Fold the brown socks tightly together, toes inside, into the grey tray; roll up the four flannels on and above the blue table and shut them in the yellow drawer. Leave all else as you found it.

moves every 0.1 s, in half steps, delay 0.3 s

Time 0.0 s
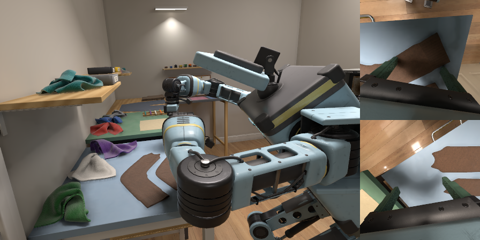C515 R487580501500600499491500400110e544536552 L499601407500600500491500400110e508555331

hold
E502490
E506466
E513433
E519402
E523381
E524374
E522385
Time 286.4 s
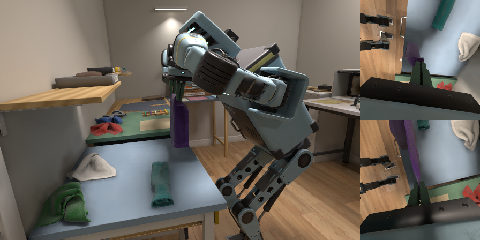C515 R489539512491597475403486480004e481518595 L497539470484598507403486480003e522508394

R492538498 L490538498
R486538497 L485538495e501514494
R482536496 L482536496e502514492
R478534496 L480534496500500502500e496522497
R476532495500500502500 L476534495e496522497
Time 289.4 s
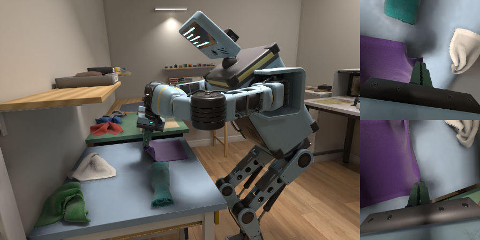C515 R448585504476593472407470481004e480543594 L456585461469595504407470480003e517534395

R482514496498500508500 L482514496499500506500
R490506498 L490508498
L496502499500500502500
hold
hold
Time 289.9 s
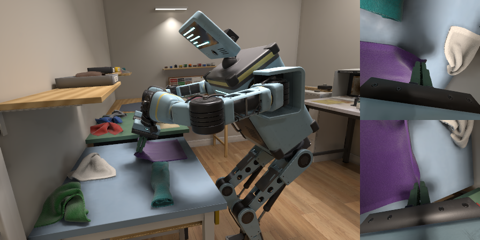C515 R441590502469590470409463481004e480546593 L449590460462592503409463481003e517537396

R500502500499500504500 L500502500499500504500
R500506500498500508500 L500506500498500508500
R500512500500500512500 L502510500497500514500
R500514500499500516500 L502512500497500516500
R500512500496500518500 L502514500497500516500e506504493
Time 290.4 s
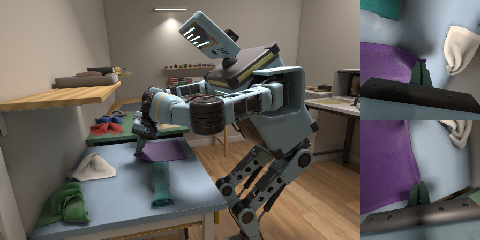C515 R441590502468590470410461481004e481546593 L449591460460592502410461482003e517538396

R500510500496500518500 L502512500496500518500
R502512500496500518500 L504510501496500518500
R504510501496500518500 L504512501496500518500
R504508501496500518500 L504510501496500518500
R504508501496500518500 L506508501497500516500
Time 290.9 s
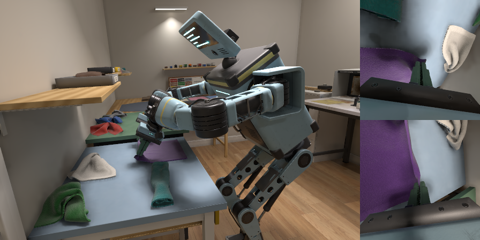C515 R441594502455583468417448482004e482549595 L450594460447585500417447483003e518539394

R506510501496500518500 L508508502497498516500
R510510502496500518500 L510510502496500518500
R516512503496500518500e508514510 L514512503496500518500
R518510502497500516500 L518512504497500516500
R518510502 L518508504498500510500
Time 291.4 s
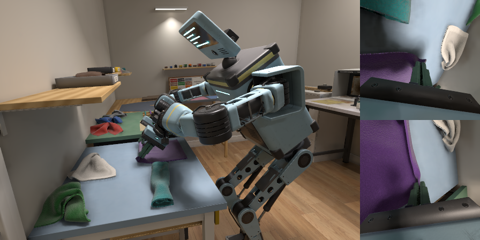C515 R442596502442574465426435484004e484554598 L451596460434575497426435484003e520543393

R514506503499500504500 L514506503
R507504504 L508504502
L502502500
R500500500
hold
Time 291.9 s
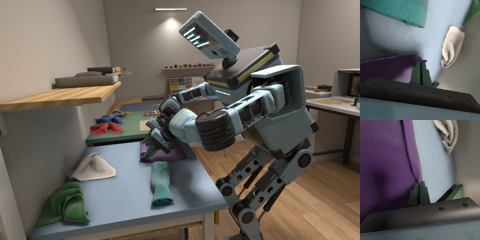C515 R447599503436567464432428486004e486557600 L455599461428569496432428486003e522548392

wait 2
R500500500500500500508 L500500500500500500510
R500500500500500500510 L500500500500500500506
R500498500500500500504 L500498500
R502498500500500498497 L502498500
R502498500498500500504 L504496501500500500505e498490502
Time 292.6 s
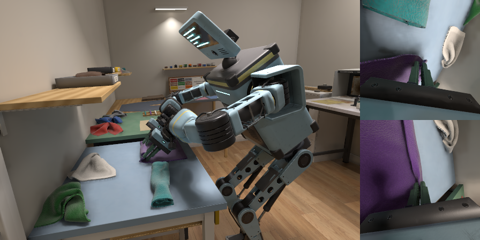C515 R447599503436568464432428486012e486557600 L455599461428569496432428486013e522548392

R505496503498500500504 L506496501
R515496505 L516494503
R524494505500500498503 L524496505498500498504
R524490503501500494500 L523490507501500494500
R520484500503500486503 L516484509503500486503
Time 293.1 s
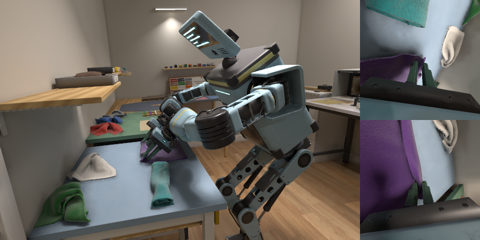C515 R448598504436568463432428486013e487557601 L456598461428569496432428486013e522546392

R515478497504500482500 L509478508504500482500
R509476496504500480503 L504476509504500480503
R505476495504500478500 L505476507504500478500
R501478494505500475500 L503478505505500475500
R497484493508500471500 L500482502506500471500
